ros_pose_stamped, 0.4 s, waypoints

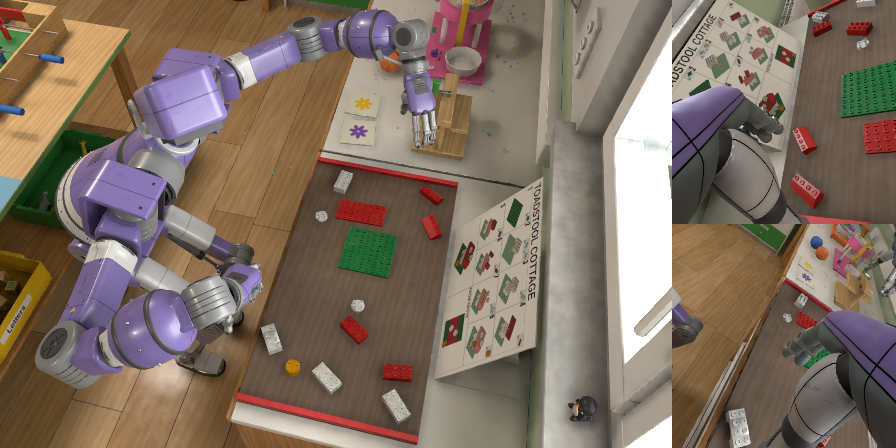R 356 -309 251, 0 0 -100, 7 100 0, 96, tips 15 -12 123, 24 105 125, 6 106 125, -10 40 68. L 599 277 220, 0 0 -100, -50 86 0, 96, tips 15 12 123, 21 -106 124, 4 -106 125, -13 -107 122. Base. Camera 664 -801 1290, -13 56 -81, 97 24 0
right_pose: {position: {x: 0.3560, y: -0.3087, z: 0.2513}, orientation: {x: -0.035, y: -0.999, z: 0.002, w: 0.001}}
right_gripper: {position: 0.0960}
right_thumb: {thumb_x: 0.0151, thumb_y: -0.0121, thumb_z: 0.1231}
right_index: {index_x: 0.0240, index_y: 0.1048, index_z: 0.1245}
right_middle: {middle_x: 0.0061, middle_y: 0.1061, middle_z: 0.1253}
right_ring: {ring_x: -0.0102, ring_y: 0.0403, ring_z: 0.0676}
left_pose: {position: {x: 0.5993, y: 0.2775, z: 0.2200}, orientation: {x: 0.260, y: -0.966, z: -0.001, w: 0.001}}
left_gripper: {position: 0.0960}
left_thumb: {thumb_x: 0.0151, thumb_y: 0.0120, thumb_z: 0.1231}
left_index: {index_x: 0.0211, index_y: -0.1057, index_z: 0.1242}
left_middle: {middle_x: 0.0040, middle_y: -0.1063, middle_z: 0.1253}
left_ring: {ring_x: -0.0125, ring_y: -0.1069, ring_z: 0.1216}
base: {forward: 0.0000, left: 0.0000, turn_left: 0.000}

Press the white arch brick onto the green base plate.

right_pose: {position: {x: 0.3637, y: -0.2998, z: 0.2094}, orientation: {x: 0.049, y: -0.999, z: -0.001, w: -0.001}}
right_gripper: {position: 0.0807}
right_thumb: {thumb_x: 0.0152, thumb_y: -0.0017, thumb_z: 0.1242}
right_index: {index_x: 0.0239, index_y: 0.0930, index_z: 0.1255}
right_middle: {middle_x: 0.0061, middle_y: 0.0956, middle_z: 0.1253}
right_ring: {ring_x: -0.0102, ring_y: 0.0406, ring_z: 0.0659}
base: {forward: 0.0000, left: 0.0001, turn_left: 0.000}
